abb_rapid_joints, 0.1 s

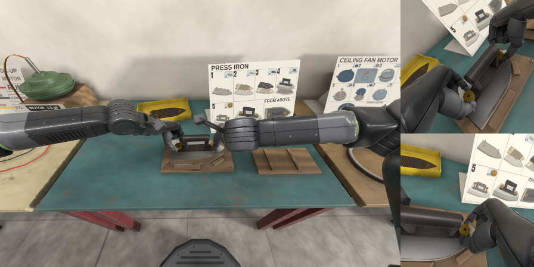R joints 107 34 -100 123 -129 79 -62, 488 -53 73, 8 28 -96, 96 -29 -1, 9, tips 14 30 124, 16 63 125, 6 44 63, -10 42 56, -22 41 51. L joints 109 49 -104 116 79 -44 49, 483 84 74, -15 -25 -96, -87 49 1, 9, tips 16 -30 124, 15 -64 125, 7 -45 63, -10 -42 56, -22 -42 51. Torso joints 180. Base. Head 0 37. Camera 163 0 481, 68 0 -73, 0 -100 0
T_ROB_R: MoveAbsJ [106.8,34.0,-100.5,122.9,-128.9,79.4,-61.8], vmax, fine, tool0;
T_ROB_R: g_MoveTo 9.2;
T_ROB_R: Set_thumb [14.3,29.7,123.9];
T_ROB_R: Set_index [16.0,63.4,124.8];
T_ROB_R: Set_middle [6.4,44.4,63.2];
T_ROB_R: Set_ring [-9.6,42.1,56.2];
T_ROB_R: Set_little [-21.8,41.3,51.1];
T_ROB_L: MoveAbsJ [108.8,49.4,-103.5,115.6,79.0,-43.8,48.6], vmax, fine, tool0;
T_ROB_L: g_MoveTo 9.3;
T_ROB_L: Set_thumb [15.7,-30.2,123.7];
T_ROB_L: Set_index [15.1,-64.2,124.9];
T_ROB_L: Set_middle [6.5,-44.8,63.0];
T_ROB_L: Set_ring [-10.3,-41.7,56.4];
T_ROB_L: Set_little [-21.9,-42.0,51.0];
Set_torso [179.8];
Set_base [0.0,0.0,0.0];
Set_head [0.0,37.2];

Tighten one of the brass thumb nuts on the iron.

T_ROB_R: MoveAbsJ [105.3,23.5,-98.5,118.3,-124.8,99.7,-38.4], vmax, fine, tool0;
T_ROB_R: g_MoveTo 0.0;
T_ROB_R: Set_thumb [15.8,37.6,121.9];
T_ROB_R: Set_index [16.5,57.3,122.8];
T_ROB_R: Set_middle [6.4,44.5,63.3];
T_ROB_R: Set_ring [-10.1,43.1,56.2];
T_ROB_R: Set_little [-21.1,40.5,51.8];
T_ROB_L: MoveAbsJ [106.8,48.7,-101.4,109.3,96.6,-42.8,20.6], vmax, fine, tool0;
T_ROB_L: g_MoveTo 0.0;
T_ROB_L: Set_thumb [15.2,-34.7,122.2];
T_ROB_L: Set_index [16.1,-58.7,123.5];
T_ROB_L: Set_ring [-10.1,-41.5,56.6];
T_ROB_L: Set_little [-21.5,-42.1,50.8];
Set_base [0.2,0.0,0.0];
